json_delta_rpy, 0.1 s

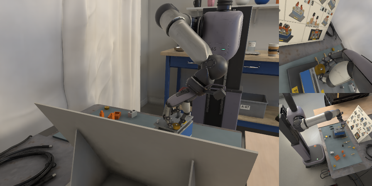R 554 -50 867, 0 0 -100, 39 -92 0, 12, tips 8 28 103, 23 54 105, 5 49 104, -9 37 47. Base. Camera 1099 101 1146, -85 -43 -31, -45 89 0

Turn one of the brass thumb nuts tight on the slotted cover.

{"arm": {"position": {"x": 0.2, "y": -0.1, "z": -0.4}, "rotation": {"roll": 0.1, "pitch": 0.0, "yaw": -1.8}, "grip": 0.00}}
